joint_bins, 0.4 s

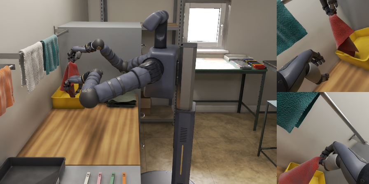R joints 63 22 -41 106 15 -88 43, 659 -107 325, 50 1 -87, 87 2 50, 2, tips 15 44 122, 19 61 126, 4 61 126, -13 54 121, -27 55 110. L joints 70 41 -79 122 15 -72 74, 577 80 185, 45 -9 -89, -87 18 -46, 40, tips 15 -19 124, 21 -74 125, 4 -74 125, -13 -74 122, -27 -77 110. Torso joints 671. Base. Camera -154 1534 731, 20 -92 -33, -98 -22 1

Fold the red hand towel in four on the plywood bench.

128 127 127 122 128 132 127 0 128 128 128 128 128 128 128 128 128 128 128 128 128 128 128 128 127 128 122 129 132 127 107 128 128 128 128 128 128 128 128 128 128 128 128 128 128 128 128 70 128 128
